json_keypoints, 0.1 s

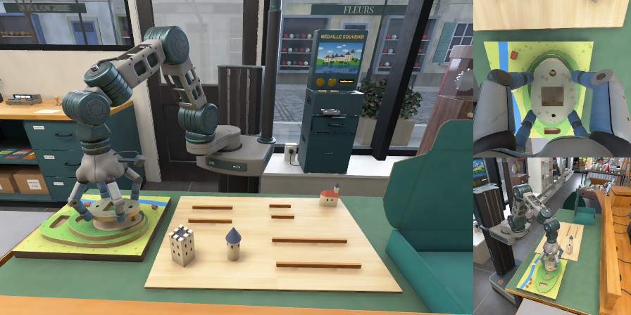R 593 -116 98, 0 0 -100, 88 -48 0, 94, tips 0 -56 157, 58 0 157, 0 57 157, -58 0 157. Base. Camera 976 356 476, -86 -28 -42, -32 95 1
{"arm": {"points": [593.7, -116.4, 218.4, 543.3, -88.9, 98.6, 643.4, -143.4, 98.2], "thumb": [0.0, -55.8, 156.6], "index": [58.0, 0.0, 157.4], "middle": [0.0, 57.2, 157.3], "ring": [-57.5, 0.0, 157.3]}, "base": [0.0, 0.0, 0.000]}

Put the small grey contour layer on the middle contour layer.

{"arm": {"points": [594.7, -115.4, 216.3, 550.9, -91.5, 96.5, 637.9, -138.9, 96.1], "thumb": [0.0, -29.8, 151.2], "index": [16.0, 0.0, 145.4], "middle": [2.0, 17.2, 146.3], "ring": [-17.3, 0.0, 146.7]}}
